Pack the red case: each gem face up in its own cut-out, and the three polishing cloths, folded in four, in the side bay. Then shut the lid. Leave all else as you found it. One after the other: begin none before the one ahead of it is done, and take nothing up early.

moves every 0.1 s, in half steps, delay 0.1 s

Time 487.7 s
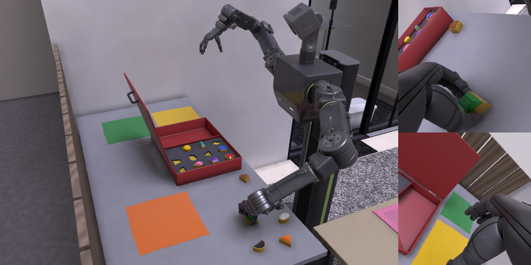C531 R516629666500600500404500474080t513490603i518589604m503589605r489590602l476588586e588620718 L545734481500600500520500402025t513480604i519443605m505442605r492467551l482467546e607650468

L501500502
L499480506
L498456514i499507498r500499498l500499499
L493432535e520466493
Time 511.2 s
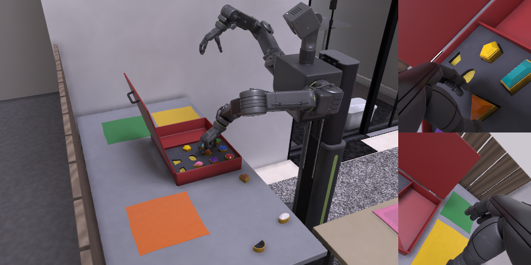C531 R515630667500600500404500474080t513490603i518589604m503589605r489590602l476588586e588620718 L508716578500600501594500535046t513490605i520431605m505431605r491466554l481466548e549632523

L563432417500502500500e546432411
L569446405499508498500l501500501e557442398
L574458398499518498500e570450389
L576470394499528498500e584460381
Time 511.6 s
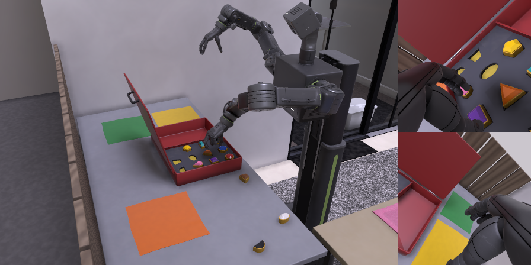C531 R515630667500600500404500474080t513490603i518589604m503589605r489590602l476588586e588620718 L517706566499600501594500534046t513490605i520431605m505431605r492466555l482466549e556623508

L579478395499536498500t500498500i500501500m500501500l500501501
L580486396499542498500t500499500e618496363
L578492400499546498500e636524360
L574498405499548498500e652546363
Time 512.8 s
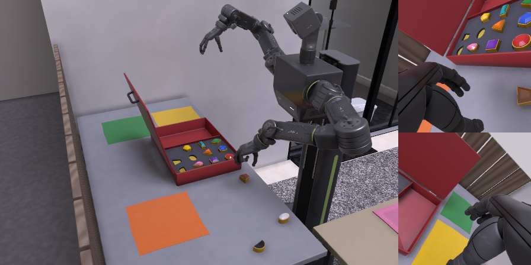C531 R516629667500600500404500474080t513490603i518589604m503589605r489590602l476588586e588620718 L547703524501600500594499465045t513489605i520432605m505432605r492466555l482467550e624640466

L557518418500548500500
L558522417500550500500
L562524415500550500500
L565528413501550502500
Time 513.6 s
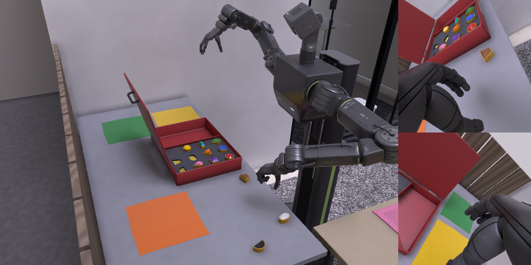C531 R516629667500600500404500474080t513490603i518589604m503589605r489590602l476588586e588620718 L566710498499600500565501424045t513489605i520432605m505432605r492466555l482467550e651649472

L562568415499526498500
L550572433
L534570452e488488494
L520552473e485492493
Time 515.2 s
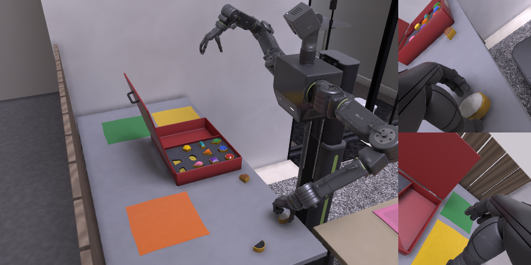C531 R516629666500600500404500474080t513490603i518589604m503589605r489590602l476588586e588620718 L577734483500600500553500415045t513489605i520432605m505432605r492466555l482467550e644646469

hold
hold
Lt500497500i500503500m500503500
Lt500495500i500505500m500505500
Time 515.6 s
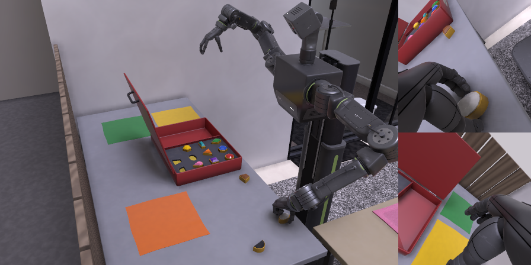C531 R516629666500600500404500474080t513490603i518589604m503589605r489590602l476588586e588620718 L577734483500600500553500415043t513489605i520433605m505433605r492466555l482467550e644646469

Li500505500m500505500
Lt500496500i500505500m500505500
L500504500t499496500i500505500m500505500
Lt499496500i500505500m500505500
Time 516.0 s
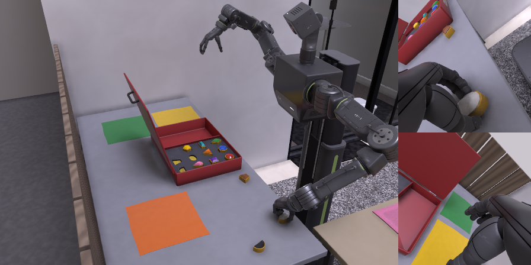C531 R516629666500600500404500474080t513490603i518589604m503589605r489590602l476588586e588620718 L577734483500600500553500415031t513483605i520439605m505440605r492466555l482467550e644646469

Lt500496500i500505500m500505500
Lt500495500i500505500m500505500
Lt500500499i500501500m500506500
Lt501494499i499503499m500502499
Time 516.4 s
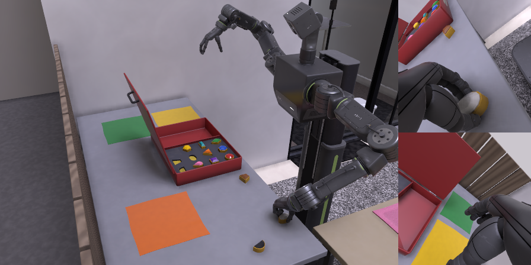C531 R516629667500600500404500474080t513490603i518589604m503589605r489590602l476588586e588620718 L576734483500600500553500415026t512482605i520443606m505444606r492466555l482467550e644646469

Lt501488497i499505498m500504497r500500498l500500498
Lt501482496i499507498m500505497l501500498
Lt501484496r500500497l501500498
Li499508498m500507497l501500498
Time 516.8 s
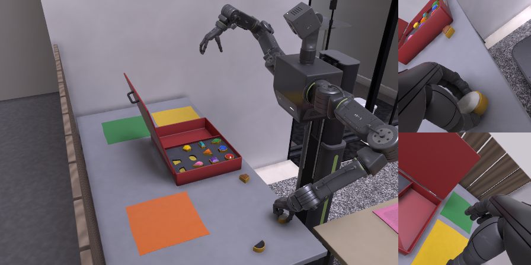C531 R516629666500600500404500474080t513490603i518589604m503589605r489590602l476588586e588620718 L577734483500600500553500415024t513480604i520443605m505444605r492466554l482467548e644646469

Lr500500498
Lr500500498l500500498
hold
L501506502m500507498r500500498l500500498
L500506503
Lr500500498l500499498
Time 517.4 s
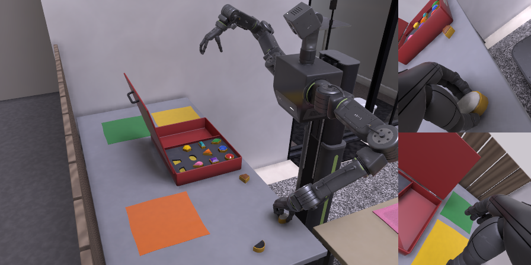C531 R516629666500600500404500474080t513490603i518589604m503589605r489590602l476588586e588620718 L576734483500600500553500415024t513480604i520443605m506444605r492467550l482467545e644646469

hold
hold
Lr500499499l500499499
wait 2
L498482504
L490458510r500499499l500499500
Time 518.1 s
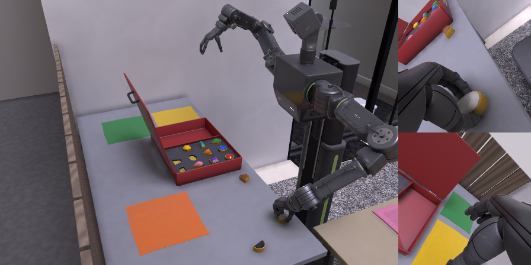C531 R516629667500600500404500474080t513490603i518589604m503589605r489590602l476588586e588620718 L576734484500600500553500415024t513480604i520444605m506444605r492466548l482466543e644646469

L475432526
L460418544
L443416562500496500500
L432422573500492500500r499499500
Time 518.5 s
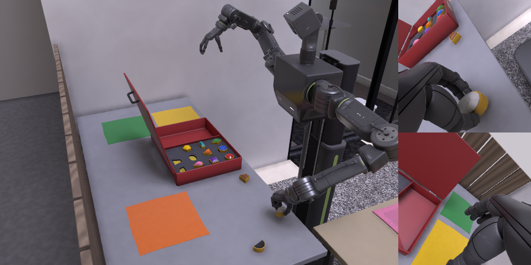C531 R516629667500600500404500474080t513490603i518589604m503589605r489590602l476588586e588620718 L573724488500600500553500415024t513480604i520444605m506444605r492465547l482465543e646645470

L423432581500482500500
L417442586500472500500
L415450590501462502500
L413456591501456502500
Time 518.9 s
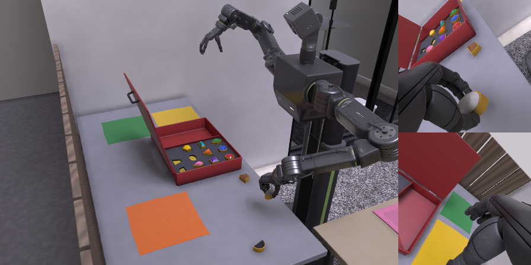C531 R516629666500600500404500474080t513490603i518589604m503589605r489590602l476588586e588620718 L561713499501600499561499421024t513480604i520444605m506444605r491464547l482465543e639644468

L416462592501452502500
L419468589501450502500
L420474587502448503500
L423478584502448503500
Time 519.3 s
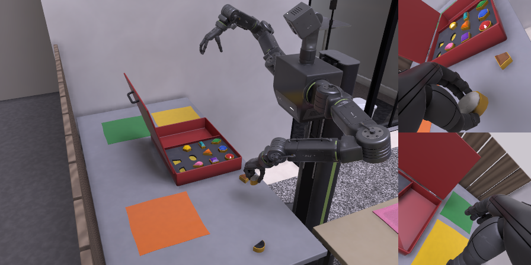C531 R516629667500600500404500474080t513490603i518589604m503589605r489590602l476588586e588620718 L548707513501600499579498438024t513480604i520444605m506444605r491464547l482465543e627644466

L423482581501448504500e384494504
L425484580500448503500
L425488577500448503500
L425490577500448503500
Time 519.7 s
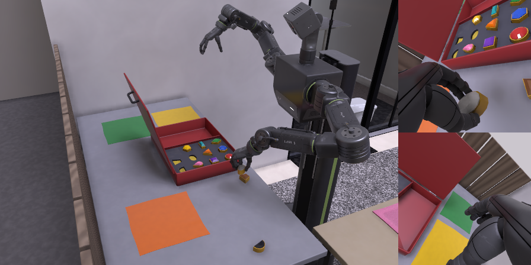C531 R516629667500600500404500474080t513490603i518589604m503589605r489590602l476588586e588620718 L537704525501600499592499461024t513480604i520444605m506444605r491464547l482465543e609643467

L425492577501448504500
L427496579500448503500
L425498580500448503500
L423502584501448502500e362510579
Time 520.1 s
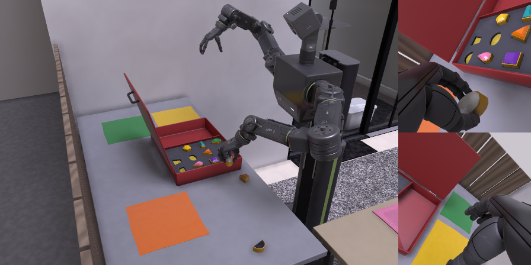C531 R516629667500600500404500474080t513490603i518589604m503589605r489590602l476588586e588620718 L525702537500600500599500487024t513480604i520444605m506444605r491464547l482465543e588645474

L420506587501450502500e361490595
L415510590501450502500e360466610
L413516594498452501500e366450631
L411522595498452501500e376438646
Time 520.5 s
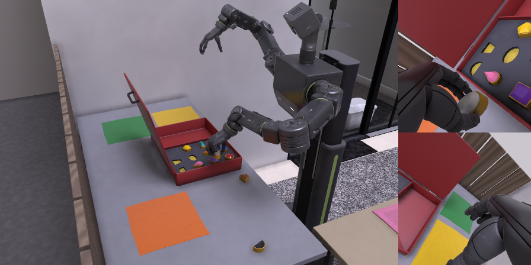C531 R516629667500600500404500474080t513490603i518589604m503589605r489590602l476588586e588620718 L513703550501600501599499513024t513480604i520444605m506444605r491464547l482465543e567642489

L410530594498458501500e392442657
L412540590497464502500e411466655
L417554583e432500640
L427568573e449532620
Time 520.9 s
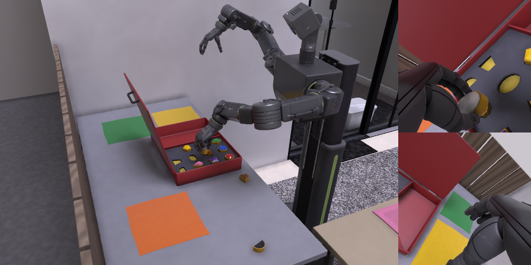C531 R515630667500600500404500474080t513490603i518589604m503589605r489590602l476588586e588620718 L499707565501600500594499534024t513480604i520444605m506444605r491464547l482465543e552636512

L446576555500494503500
L466574535
L483556517
hold
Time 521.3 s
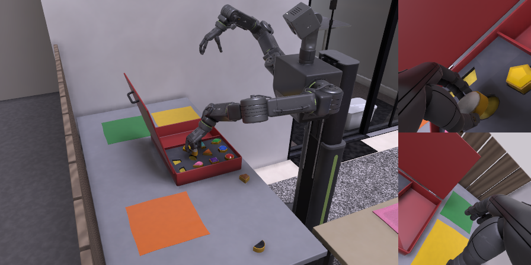C531 R515630667500600500404500474080t513490603i518589604m503589605r489590602l476588586e588620718 L490718574500600500592500538024t513480604i520444605m506444605r491464547l482465543e548643524

hold
hold
hold
hold
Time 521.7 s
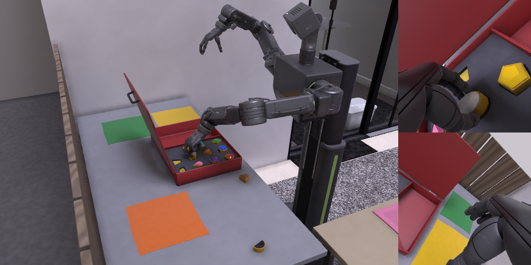C531 R515630667500600500404500474080t513490603i518589604m503589605r489590602l476588586e588620718 L490721574500600500592500538024t513480604i520444605m506444605r491464547l482465543e548645524

hold
hold
L502500496
L504500495
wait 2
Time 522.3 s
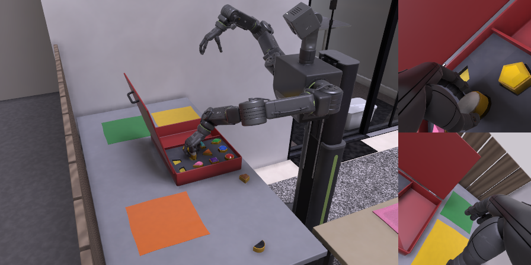C531 R515630667500600500404500474080t513490603i518589604m503589605r489590602l476588586e588620718 L490721574500600500592500538024t513480604i520444605m506444605r491464547l482465543e548645524

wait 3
L500502500
L500506500t502485496i499507498m499507497
L500508500
L502508499
L502508499
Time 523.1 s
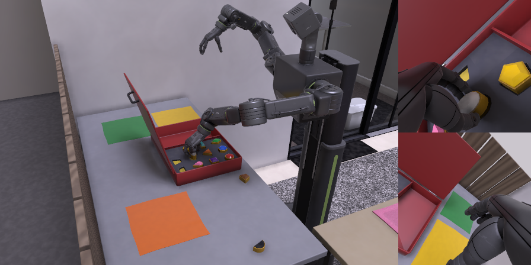C531 R515630667500600500404500474080t513490603i518589604m503589605r489590602l476588586e588620718 L489721574500600500592500538024t513480604i520443605m505444605r491464547l482465543e548645524

L502508499
L502510499
hold
hold
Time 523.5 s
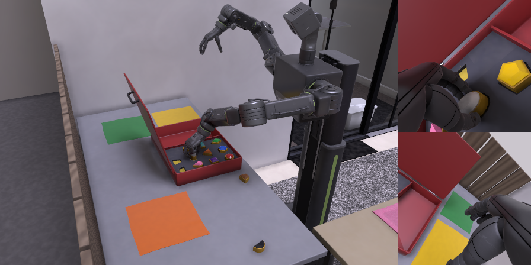C531 R515630667500600500404500474080t513490603i518589604m503589605r489590602l476588586e588620718 L489723574500600500592500538024t513480604i520443605m505444605r491464547l482465543e548646525

L503504498
hold
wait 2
L503500500t501489498i500506499m500505499
L503498500t500496500i500502500m500502500
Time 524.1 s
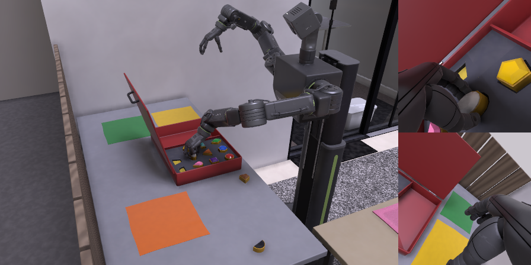C531 R515630667500600500404500474080t513490603i518589604m503589605r489590602l476588586e588620718 L489723574500600500592500538024t513480604i520443605m505444605r491464547l482465543e548646524

Lt500501500i500499500m500499500
L502498499t500501500
Lt500501500i500498500m500498500
Lt500502500i500497500m500498500
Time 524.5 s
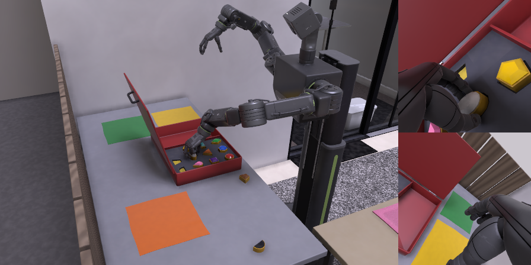C531 R515630667500600500404500474080t513490603i518589604m503589605r489590602l476588586e588620718 L490723574500600500592500538027t513482605i520442605m505443605r491464547l482465543e548646524

Lt500505500i500494500m500493500r500501501l500501501
Lt500504500r500501504l500500502
Lt500502500r500501503l500501503
Lr500501506l501502505
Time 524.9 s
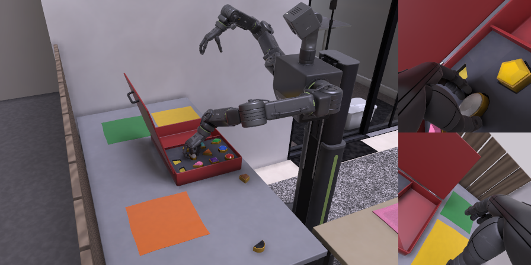C531 R515630667500600500404500474080t513490603i518589604m503589605r489590602l476588586e588620718 L489723574500600500592500538037t513486605i520436605m505436605r491465550l481465545e548646524

L502498499
L504478495l500500501
L508454487l500500501
L518432467r500500501e512448456
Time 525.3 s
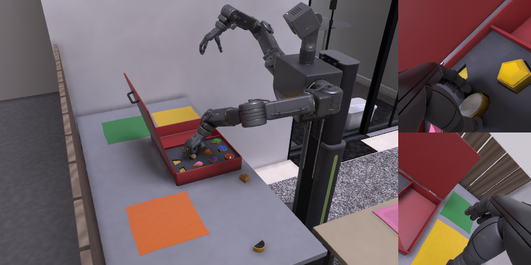C531 R515630667500600500404500474080t513490603i518589604m503589605r489590602l476588586e588620718 L490721573500600500592500538038t513486605i520436605m505436605r491466555l482467548e548645523

L528420444e521434437
L541426420l501500501e534432415
L549438402e546440401
L554454388e558452393
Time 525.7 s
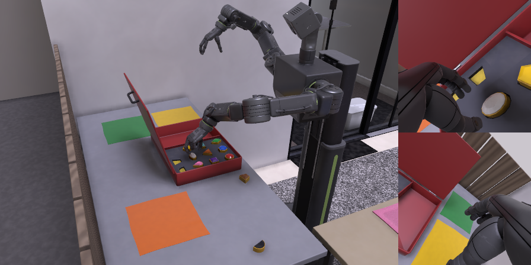C531 R515630667500600500404500474080t513490603i518589604m503589605r489590602l476588586e588620718 L493710565499600500592501538038t513486605i520436605m505436605r491466555l482467550e552635512

L558468380500498497500e567464391
L561480378500488497500e570472399
L563490377500478497500
L560496379499466498500
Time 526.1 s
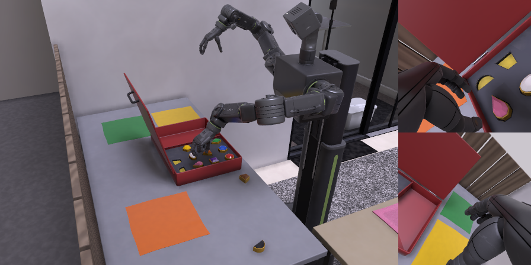C531 R515630667500600500404500474080t513490603i518589604m503589605r489590602l476588586e588620718 L502705548499600500592501540038t513486605i520436605m505436605r491466556l482467550e562631496

L559502382499458498500e562496432
L557506388499452498500e550482453
L553508394500450500500t500501500i499499500m500499500e546478461
L549512402500448500500e537474473
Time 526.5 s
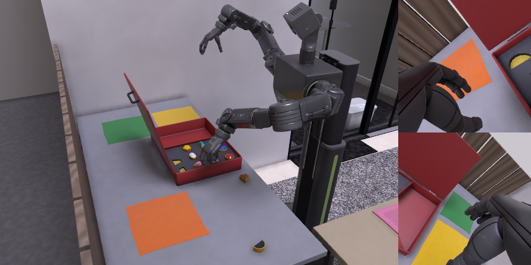C531 R515630667500600500404500474080t513490603i518589604m503589605r489590602l476588586e588620718 L510705530500600500581500558038t513486605i520436605m505436605r491466556l482467550e571629487

L546512407499448498500i500499500e530474480
L544514411499448498500e529482481
L543516414499448498500e529492479
L541516418499448498500e524486485
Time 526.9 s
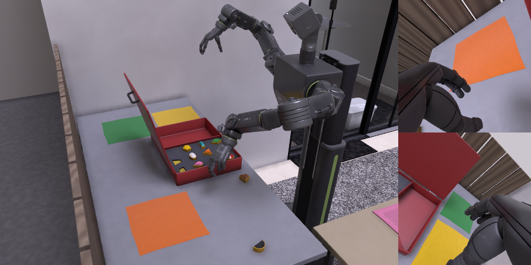C531 R515629667500600500404500474080t513490603i518589604m503589605r489590602l476588586e588620718 L517706516500600500563500578040t513487605i520435605m505435605r491466556l482467550e576626484

L541518420499448498500e521486487
L539518422498448501500e521492487
L540518423498450501500e524504482
L539518424498450501500e524508482
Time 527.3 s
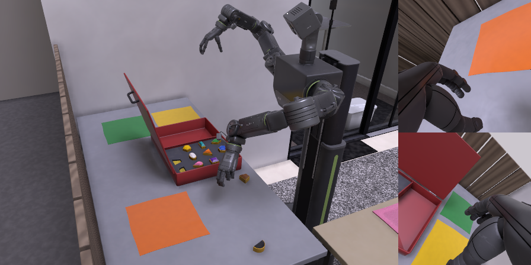C531 R516629667500600500404500474080t513490603i518589604m503589605r489590602l476588586e588620718 L523708504500600500540500592040t513487605i520435605m505435605r491466556l482467550e580625481

L539518424499450498500e523506483
L539520424499450498500e517500490
L539520424499450498500e517498490
L539522424500450500500e517500490
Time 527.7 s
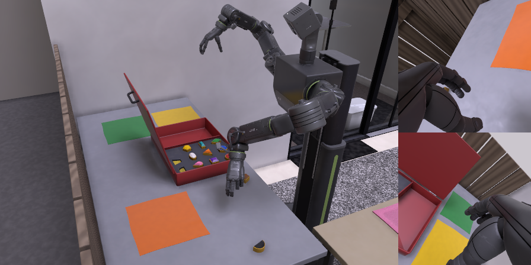C531 R516629667500600500404500474080t513490603i518589604m503589605r489590602l476588586e588620718 L528711492500600500515500599040t513487605i520435605m505435605r491466556l482467550e583625479

L539522424500450500500e519502489
L539524422500448500500e516510488
L541526420499448498500e519512486
L541526418499450498500e519516486
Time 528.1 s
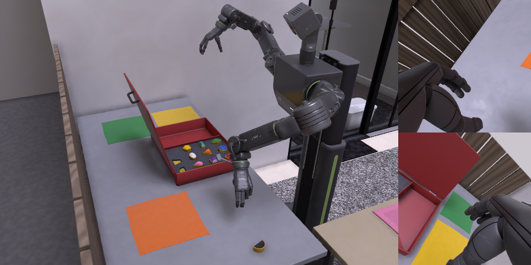C531 R516629667500600500404500474080t513490603i518589604m503589605r489590602l476588586e588620718 L534713481500600500488500599040t513487605i520435605m505435605r491466556l482467550e586626477

L543530416499450498500e521520485
L545532412498450501500e521524485
L547534408498450501500e527526483
L549540402498452501500e529534481
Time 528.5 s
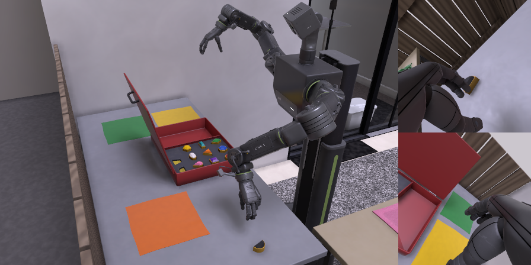C531 R516629667500600500404500474080t513490603i518589604m503589605r489590602l476588586e588620718 L540717468500600500462500592040t513487605i520435605m505435605r491466556l482467550e590630474

L551544400500454500500
L545546410500460500500
L538544427500470500500
L526534454498480501500
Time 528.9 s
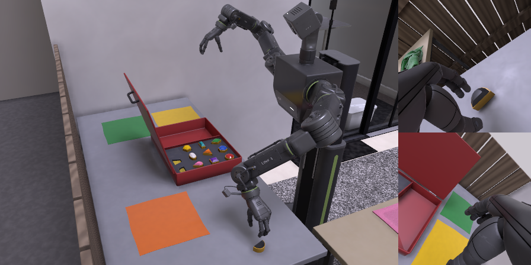C531 R516629666500600500404500474080t513490603i518589604m503589605r489590602l476588586e588620718 L547724453500600501441500581040t513487605i520435605m505435605r491466556l482467550e593635472

hold
L507510490
hold
hold
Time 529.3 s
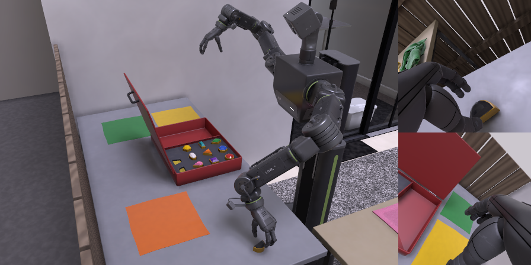C531 R516629666500600500404500474080t513490603i518589604m503589605r489590602l476588586e588620718 L549727449500600500436500577040t513487605i520435605m505435605r491466556l482467550e593637472

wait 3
L500504503
L500506503
hold
hold
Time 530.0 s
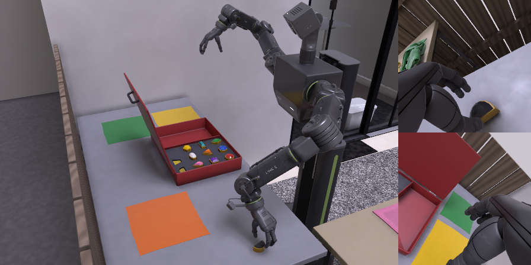C531 R516629666500600500404500474080t513490603i518589604m503589605r489590602l476588586e588620718 L549727449500600500436500577040t513487605i520435605m505435605r491466556l482467550e593637472

hold
hold
L503518500
L504532499
L503544498
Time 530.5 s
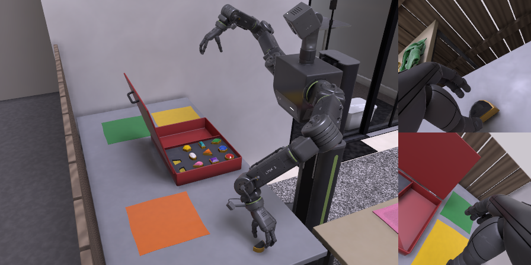C531 R516629667500600500404500474080t513490603i518589604m503589605r489590602l476588586e588620718 L549728449500600500436500577040t513487605i520435605m505435605r491466556l482467550e592638472

L502548499
L503536500
L501522502500500500500
hold
